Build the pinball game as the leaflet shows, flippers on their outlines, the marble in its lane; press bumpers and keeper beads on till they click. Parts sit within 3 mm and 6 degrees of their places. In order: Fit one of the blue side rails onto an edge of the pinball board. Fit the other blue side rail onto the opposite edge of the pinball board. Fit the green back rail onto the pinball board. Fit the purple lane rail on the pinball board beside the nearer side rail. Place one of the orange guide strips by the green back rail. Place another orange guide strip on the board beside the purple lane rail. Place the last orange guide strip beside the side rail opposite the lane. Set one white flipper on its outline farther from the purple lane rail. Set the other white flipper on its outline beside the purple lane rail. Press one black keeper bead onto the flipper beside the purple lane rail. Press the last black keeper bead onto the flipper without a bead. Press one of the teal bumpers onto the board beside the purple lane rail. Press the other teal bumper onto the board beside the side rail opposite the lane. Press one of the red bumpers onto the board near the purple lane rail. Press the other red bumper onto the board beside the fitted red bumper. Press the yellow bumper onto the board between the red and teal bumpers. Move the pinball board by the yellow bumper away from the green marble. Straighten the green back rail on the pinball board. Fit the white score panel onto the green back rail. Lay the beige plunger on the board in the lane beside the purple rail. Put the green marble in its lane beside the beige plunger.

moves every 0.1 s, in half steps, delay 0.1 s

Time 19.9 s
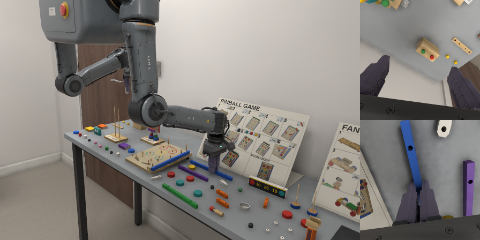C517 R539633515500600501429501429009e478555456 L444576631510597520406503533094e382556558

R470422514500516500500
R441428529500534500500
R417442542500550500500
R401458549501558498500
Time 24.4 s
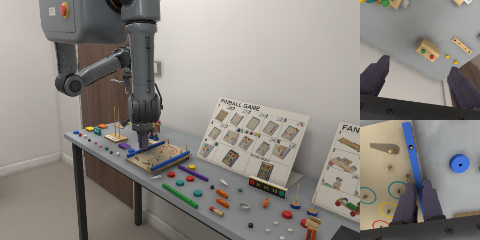C517 R463625554505600505428500570015e475556463 L444576631510597520406503533094e382556558

R543464409496458500500
R550478394496452500500
R554488388496448500500
R555494386496446500500
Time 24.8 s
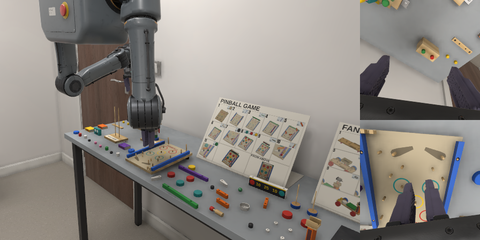C517 R472617535504600505411501546021e477553443 L444575631511597520406503533094e382556558

R554496388496446500500
R555500390496446500500
R556502393496448500500
R556504393498448499500
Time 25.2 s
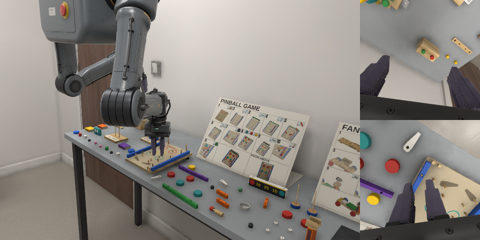C517 R484616510502600503400502505021e464545422 L444576631511597520406504533094e382556558

R557508391498446499500
R557512387496448500500e416482518
R555516390496450500500
R551520397496452500500
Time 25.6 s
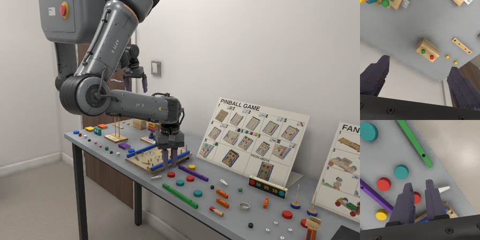C517 R496618486501600502406502465021e442538421 L444576631511597520406504533094e382556558

R547524411497458501500
R535528433497468501500e536494469
R519526462497480501500
R509522482500492500500
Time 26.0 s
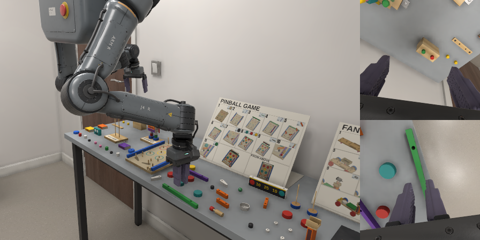C517 R506623466500600501422500437021e445537417 L445576631511597520406504533094e382556558

R503512495500498500500
R501504498
hold
hold
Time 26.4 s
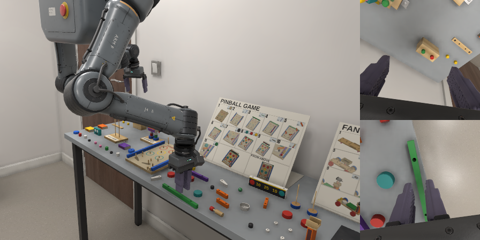C517 R507626464500600500425500434021e448536415 L444576631510597520406503533094e382556558

R499512502
R498524503
R498530503
R501530503
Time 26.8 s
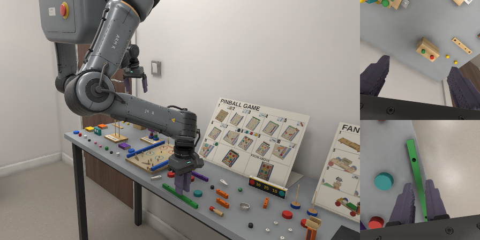C517 R507629464500600500425500434021e449536414 L444576631510597520406503533094e382556558

R500522500
R500514500
hold
R500502500
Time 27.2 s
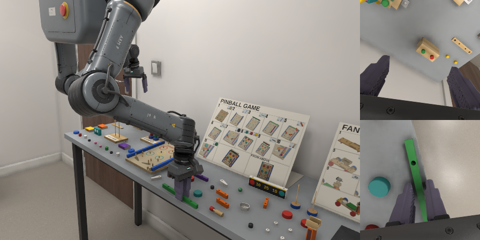C517 R507634464500600500425500434021e452536413 L444576631510597520406503533094e382556558

hold
R500500500500500500479
R500500500
hold
hold
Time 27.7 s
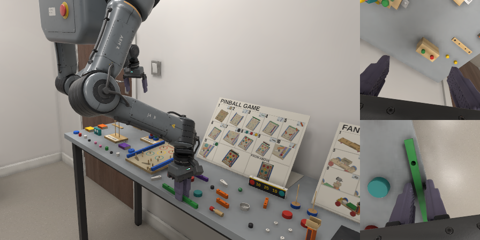C517 R507635465500600500425500434015e452536413 L444576631510597520406503533094e382556558

hold
hold
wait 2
R500484500
R500466504
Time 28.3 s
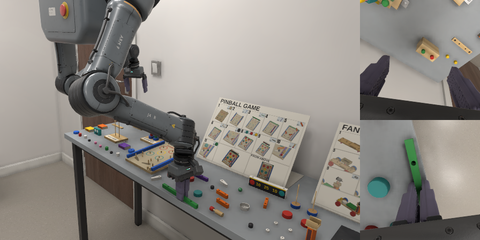C517 R507634464500600500425500434009e452536413 L444576631510597520406503533094e382556558

R499448528500498500500
R498438556501498498500e471526553
R498446586e475540577
R496460608501498498500
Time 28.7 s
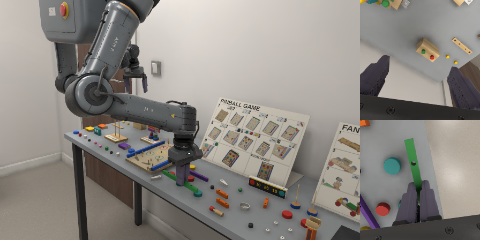C517 R506622473501600501425501434009e447539418 L444576631511597520406503533094e382556558

R498470619
R496478618503498499500
R495482620503496499500
R496486618
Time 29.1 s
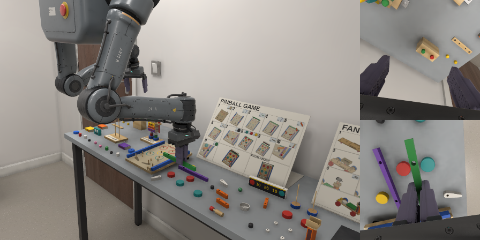C517 R505616499502600502426503432009e448548435 L444576631510597520406503533094e382556558

R496490618504498498500
R495492620504498498500
R496494618501498498500
R495496620503498499500
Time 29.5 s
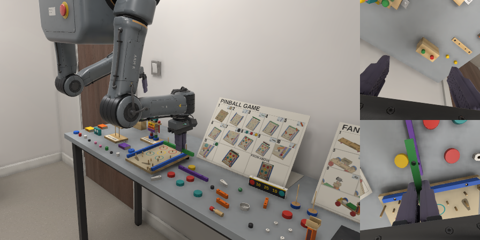C517 R505614525503600503428504431009e460554448 L444576631510597520406503533094e382556558

R496500616504496498500
R497502609
R499504592
R496506573503498499500
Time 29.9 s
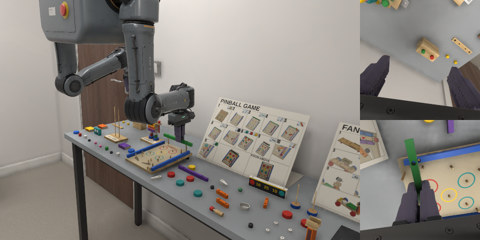C517 R504614551505600504429506430009e474556465 L444576631510597520406503533094e382556558

R497510543
R500510519
R500508507
R501504503
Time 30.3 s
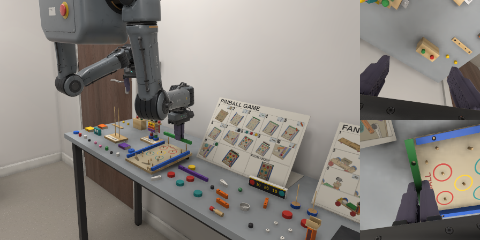C517 R504616559505600505430507429009e480555472 L444576631510597520406503533094e382556558

hold
R500502500
hold
hold
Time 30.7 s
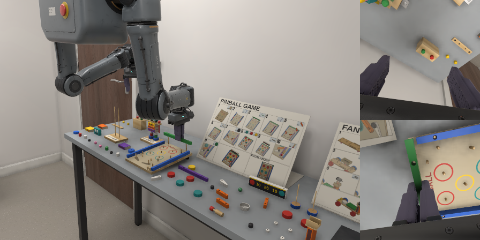C517 R504617559505600505430507429009e481555473 L444576631510597520406503533094e382556558

hold
R500502500
R498506499
R498508499
R500510500
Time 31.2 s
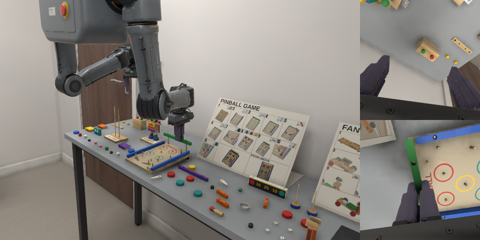C517 R504618559505600505430507429009e482555472 L444576631510597520406503533094e382556558

R502510501
R502510501
R499510502
R499510502
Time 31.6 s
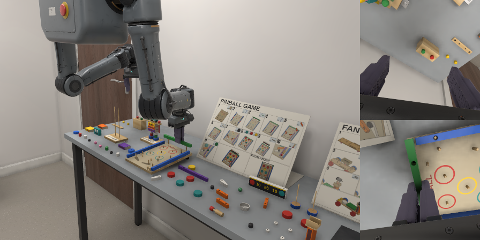C517 R504620559505600505430507429009e483555472 L444576631510597520406503533094e382556558

R502510501
R502510501
R500510500
R500510500
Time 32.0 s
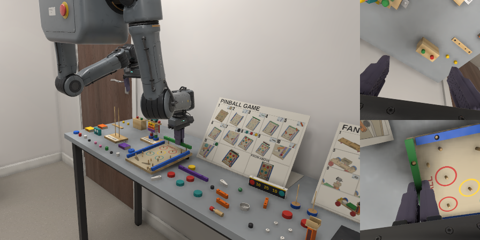C517 R504622560505600505430507429009e485555472 L444576631510597520406503533094e382556558

R500512500
R500512500
R500510500
R502508501
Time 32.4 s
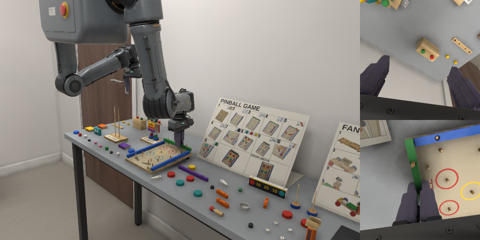C517 R504625560505600505430507429009e486554472 L444576631510597520406503533094e382556558

R502510501
R500510500
hold
hold
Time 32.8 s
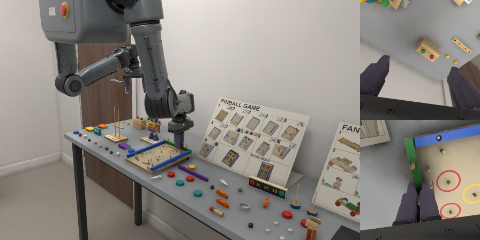C517 R504627560505600505430507429009e488554473 L444576631510597520406503533094e382556558

R500500500
hold
R500500500500500500510
R500500500500500500506
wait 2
R500498500
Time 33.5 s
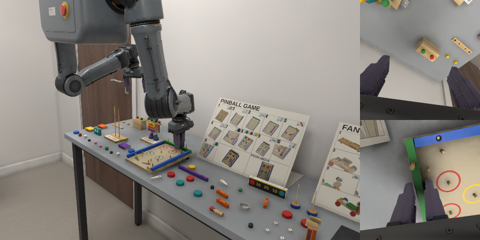C517 R504627560505600505430507429019e488554472 L444576631510597520406503533094e382556558

R500482500
R499460494500500500506
R505440470
R516430441499500502500
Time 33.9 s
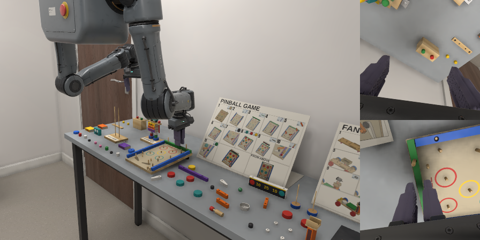C517 R504621559505600506430507429015e485555472 L444575631510597520406503533094e382556558

R530446408496500502500
R539472385493500503500
R542494373
R542508373496500502500
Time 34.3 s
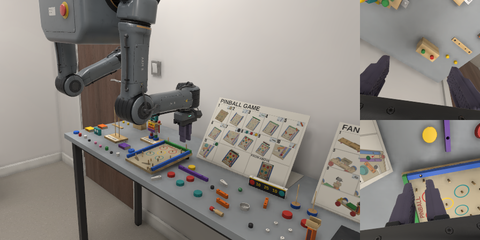C517 R511611537503600503429504429021e467556465 L444576631511597520406503533094e382556558

R544524378495500504500
R539538390495500504500
R531550413
R522556438497500501500
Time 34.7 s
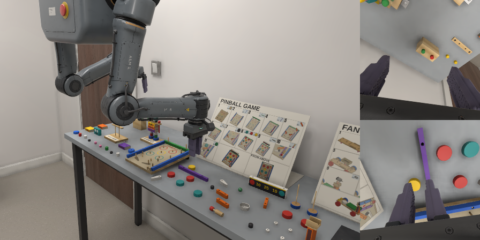C517 R520617512500600501429501429021e457555458 L444575631511597520406503533094e382556558

R514548466
R505532489
R498516499
hold
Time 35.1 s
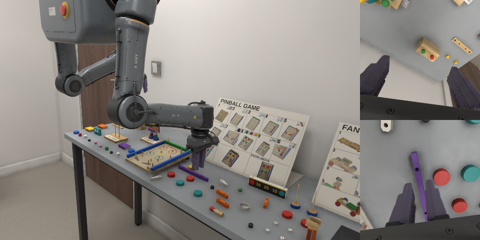C517 R522626505500600500429500429021e465554446 L444576631510597520406503533094e382556558

hold
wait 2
R502512501
R502526501
R502530501
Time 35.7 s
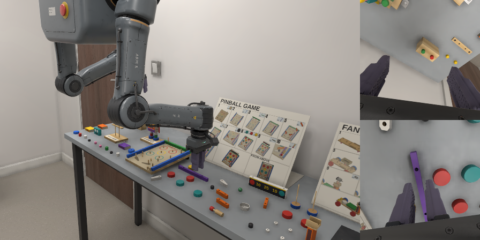C517 R522627505500600500429500429021e467554445 L444576631510597520406503533094e382556558

R500530500
R500524500
R501514498
R500506500
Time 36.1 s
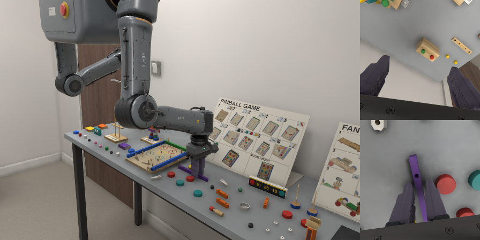C517 R522634505500600500429500429021e472553441 L444576631510597520406503533094e382556558

hold
hold
R500500500500500500479
hold
hold
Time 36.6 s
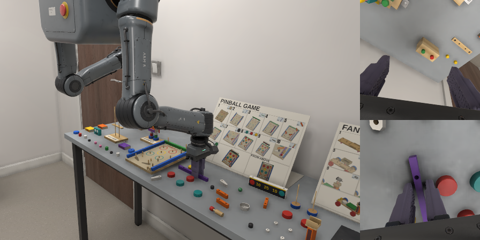C517 R522635505500600500429500429021e473553441 L444576631510597520406503533094e382556558

hold
hold
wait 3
R500486500
R497468501500504500500
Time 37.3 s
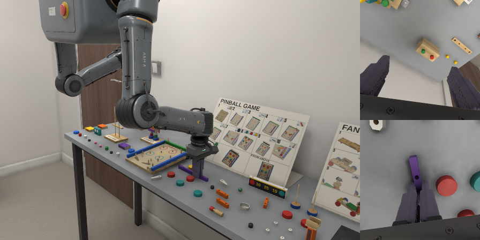C517 R522635505500600500429500429009e473553441 L444576631510597520406503533094e382556558

R483446508500518500500
R465432514501536498500
R445444520501556498500
R432462526503572499500
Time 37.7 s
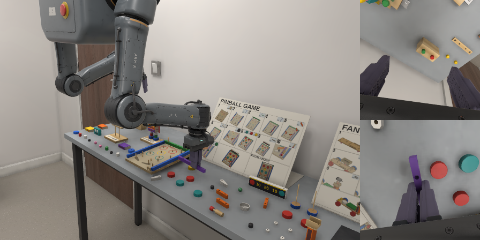C517 R519623507501600501420501440009e461553446 L444575631511597520406503533094e382556558

R425476529503580499500
R425486529504582500500
R425494529506580499500
R426502531506580499500
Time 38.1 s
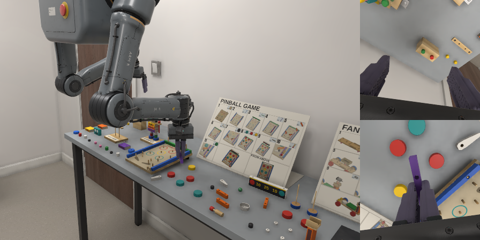C517 R503617513502600502400502495009e456550437 L444576631510597520406503533094e382556558

R428510528506578502500
R432514528508574503500
R443524523506560502500
R459530517503546502500
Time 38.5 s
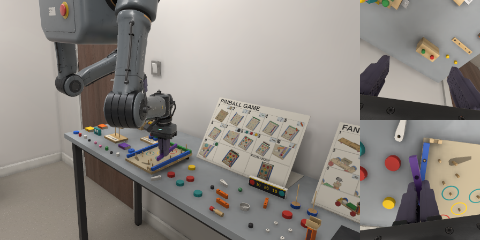C517 R487619519504600504415501552009e469548429 L444576631510597520406503533094e382556558

R476526511502528501500
R490518505
R499512502
R500506500502500501500
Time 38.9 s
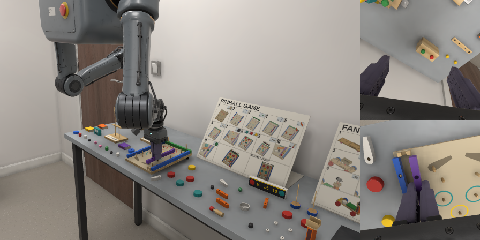C517 R481625522505600504429500570009e473549431 L444576631510597520406503533094e382556558

hold
R500500500
hold
hold
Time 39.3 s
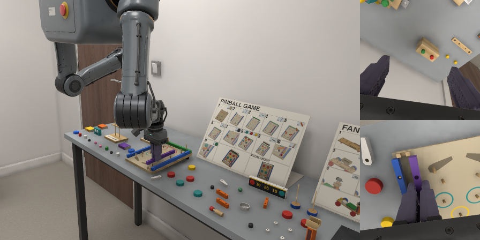C517 R480626522505600505429500570009e472549431 L444576631510597520406503533094e382556558

hold
R502502501
R503504502498502499500
R502506501
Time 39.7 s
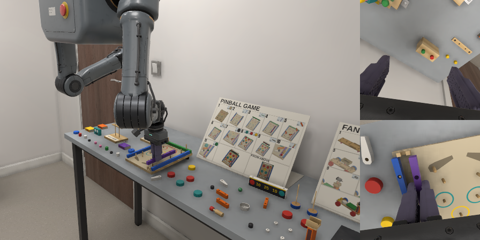C517 R481626522505600505429500571009e472549431 L444576631510597520406503533094e382556558

R502508501
R500508500
R500508500
R500510500
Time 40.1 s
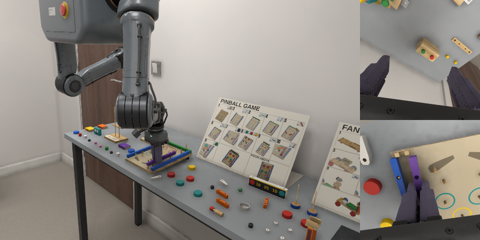C517 R481627522505600504430500571009e473550432 L444576631510597520406503533094e382556558

R500510500
R502508501
R502506501
R500504500
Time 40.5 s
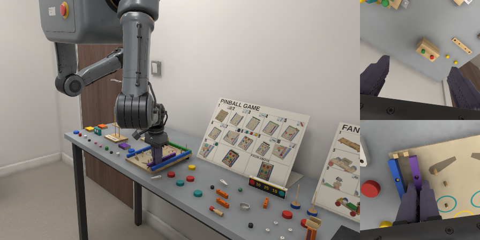C517 R481630522505600504430500571009e473550433 L444576631510597520406503533094e382556558

R500502500
hold
hold
R500500500500500500510
R500500500500500500506
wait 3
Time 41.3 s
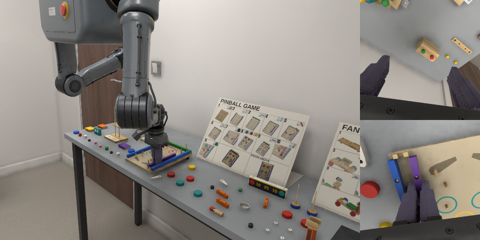C517 R481630522505600504430500571009e473550433 L444576631510597520406503533094e382556558

hold
R500490500
R498476499
R516466486500498500500
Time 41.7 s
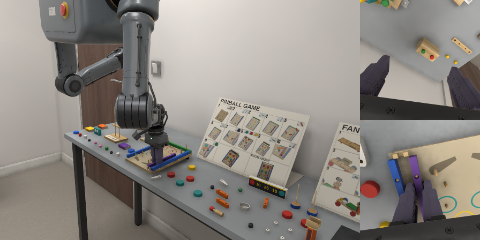C517 R481629522505600505430500571015e473550433 L444576631510597520406503533094e382556558

R547464466500494500500
R577472449499492502506
R592482440497492501500
R600490435497492501500
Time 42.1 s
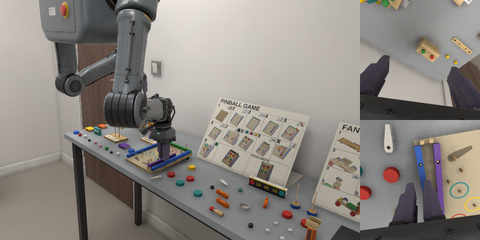C517 R491622516504600505427500568015e464548428 L445576631511597520406504533094e382556558

R604494433497492501500
R602496432497492501500
R604498433498492499500
R604500433498492499500
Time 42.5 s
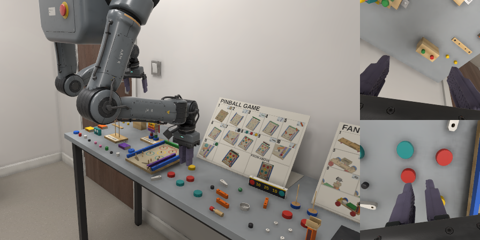C517 R513620500503600503423500564021e446548440 L444576631511597520406503533094e382556558

R603500435497490501500
R603500437497490501500
R606500437497492501500
R607502435497492501500
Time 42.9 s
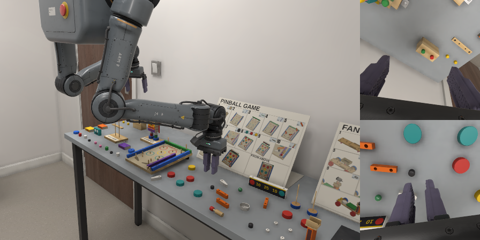C517 R535621485502600502418500558021e451553458 L444575631511597520406503533094e382556558

R607504435497492501500
R603506437497492501500
R601508438497490501500
R590510443498492499500
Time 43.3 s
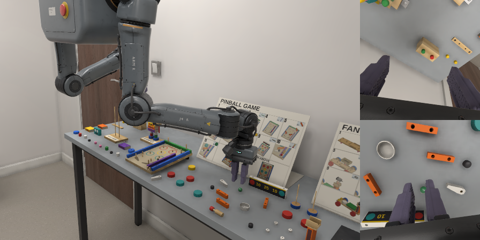C517 R558622471500600501415500553021e472556463 L444576631511597520406503533094e382556558

R572512453498494499500
R549516467
R531516481500498500500
R514512492
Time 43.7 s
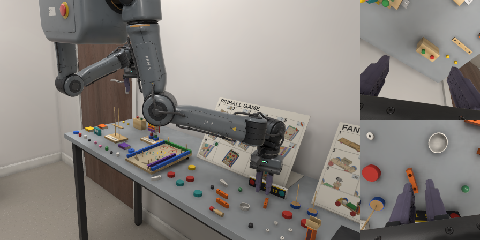C517 R575625460500600500412500548021e489554457 L445576631511597520406503533094e382556558

R504506498
hold
hold
hold
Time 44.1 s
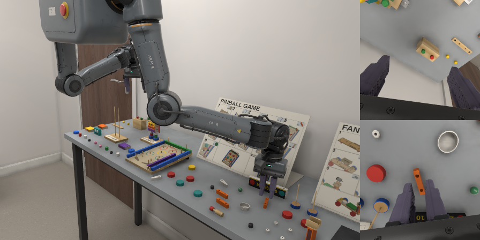C517 R577626459500600500412500548021e491553456 L444576631510597520406503533094e382556558

R502512501498494499500
R503524502498488499500
R503530499500490500500
R503530499500494500500
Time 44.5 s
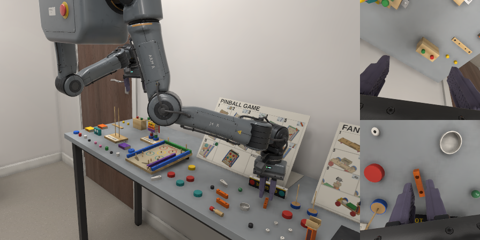C517 R577629459500600499410501544021e492553454 L444576631510597520406503533094e382556558

R502524501
R499514502
R499506502
hold
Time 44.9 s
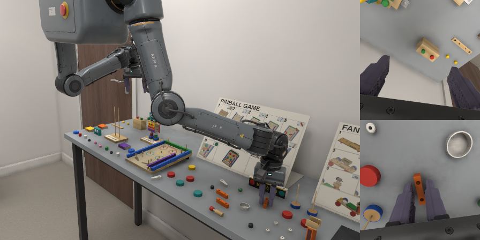C517 R577634459500600499409500541021e494552452 L444576631510597520406503533094e382556558

hold
R501500498500500500479
R500500500
hold
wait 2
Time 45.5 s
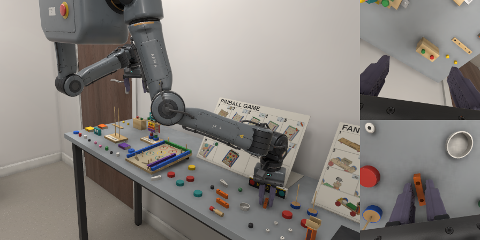C517 R577635459500600499409501541021e494552452 L444576631510597520406503533094e382556558

hold
hold
hold
R500484500
R495466504
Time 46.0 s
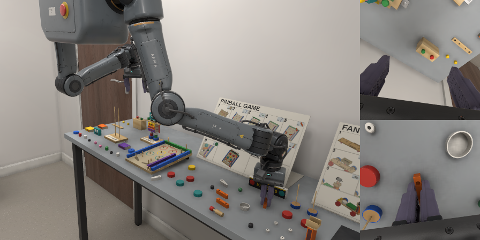C517 R577634459500600499409500541009e494552452 L444576631510597520406503533094e382556558

R471458524503496499500
R442456546503492499500
R421466566500490500500
R412478577500488500500
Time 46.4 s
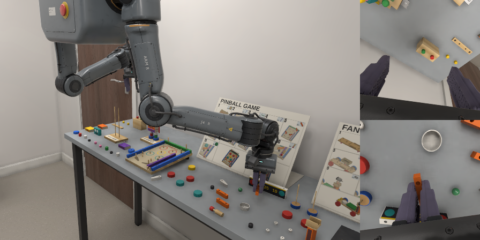C517 R569625466501600501407501538009e485555457 L444576631510597520406503533094e382556558

R410484583501486498500
R413488585503486499500
R416492589502486501500
R420494594503486499500
